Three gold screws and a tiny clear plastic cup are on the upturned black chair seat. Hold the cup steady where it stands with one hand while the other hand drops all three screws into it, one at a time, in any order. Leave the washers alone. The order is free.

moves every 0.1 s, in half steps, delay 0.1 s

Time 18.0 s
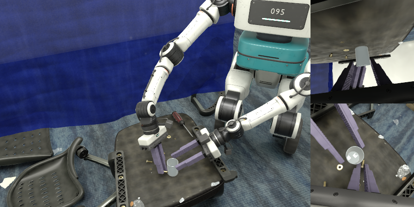C536 R499725444521592467444483419011e513639532 L510715447413545481521500402052e633648476

R506500500
hold
hold
hold
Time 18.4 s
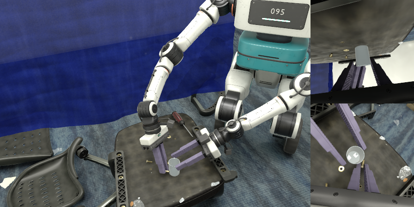C536 R501725444521592467444483419011e512639533 L510715447413545481521500402052e633648476

R496498499 L499500498
R491494499 L501500497500500500491
R491482499
R492466501504500499500
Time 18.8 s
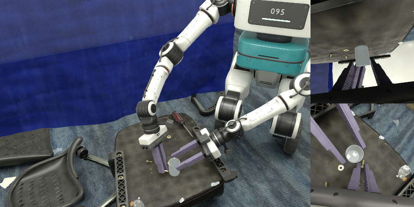C536 R500724444521592467444484419011e512639533 L511715447413545481521500402052e633648476

R493442505506498498500
R497426510509496495500
R522442514513496493500 L500500500500500500497
R546468516516494492500
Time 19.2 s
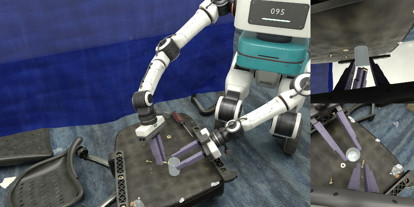C536 R499711445524593472445489417011e509635534 L511715447413545481521500402045e633648476

R550488514514494493500
R539496510513496493500e506494492
R521502505e502494493
R505500502501500497500
